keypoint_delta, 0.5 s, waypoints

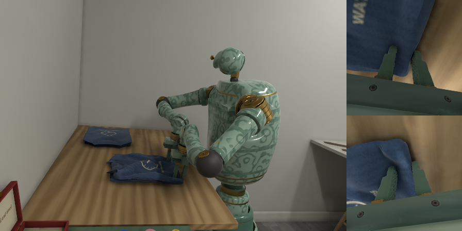R 44 499 1318, -11 99 -1, 98 11 18, 26. L 81 500 1133, -11 99 -1, 98 11 18, 26. Base. Camera 1319, 2 19 98, 99 -11 0

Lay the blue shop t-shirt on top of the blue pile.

R494502499509502501493500498 L495503498493499500509501504
